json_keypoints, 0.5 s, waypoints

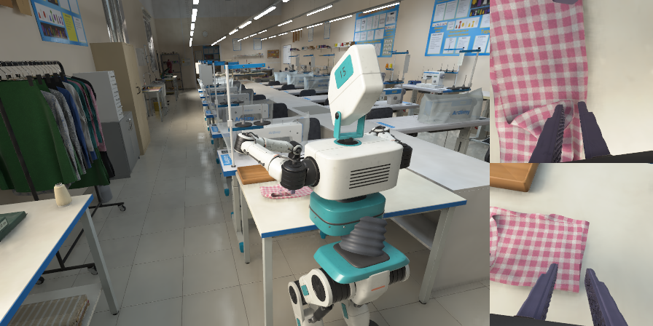R 407 -115 86, 56 -5 -83, -9 -100 0, 43. L 433 50 40, 11 -1 -99, -99 2 -11, 22. Base. Camera -758 658 743, 89 -26 -37, -30 -95 -5
{"right": {"points": [339.7, -109.2, 184.8, 409.8, -83.9, 85.6, 404.0, -146.3, 85.4]}, "left": {"points": [420.5, 50.2, 159.5, 412.5, 49.9, 38.0, 454.2, 49.2, 42.5]}, "base": [0.0, 0.0, 0.000]}

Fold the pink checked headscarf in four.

{"right": {"points": [339.6, -108.7, 184.7, 409.7, -83.4, 85.6, 403.9, -145.8, 85.4]}, "left": {"points": [420.2, 51.0, 141.2, 412.9, 50.7, 19.6, 454.5, 49.9, 24.3]}, "base": [0.0, -0.1, 0.000]}
